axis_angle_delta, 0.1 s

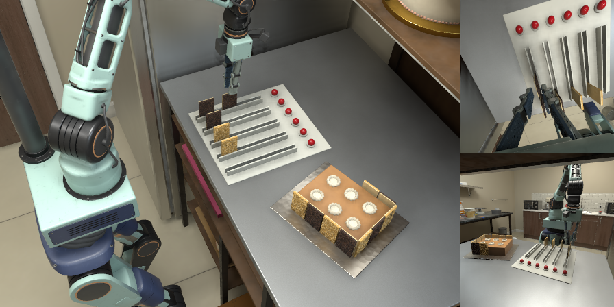R 480 198 114, -7 -1 -100, 0 -100 1, 22. Base. Camera 6 -821 1140, 27 58 -77, 91 -42 1

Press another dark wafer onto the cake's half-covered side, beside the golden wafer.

position: 0.0 0.2 0.0; rotation: 0.52 0.33 -0.79 0.6
base: 0.0 0.0 0.0
